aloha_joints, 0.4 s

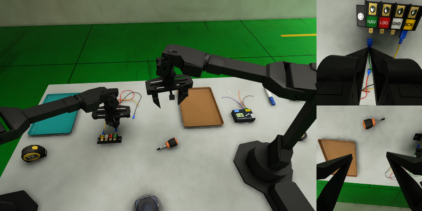R joints 56 11 81 -1 91 57, 294 -138 1052, 0 -5 -100, 3 100 -5, 66. L joints 53 32 81 0 67 44, 355 84 881, 0 0 -100, 15 99 0, 3. Camera -85 -16 1514, 62 -13 -77, -21 -98 0
[0.919, 0.557, 1.411, -0.002, 1.174, 0.773, 0.05, 0.970, 0.184, 1.408, -0.026, 1.588, 0.999, 1.00]

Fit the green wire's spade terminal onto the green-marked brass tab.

[0.925, 0.552, 1.422, -0.002, 1.171, 0.779, 0.00, 0.970, 0.184, 1.408, -0.026, 1.588, 0.999, 1.00]
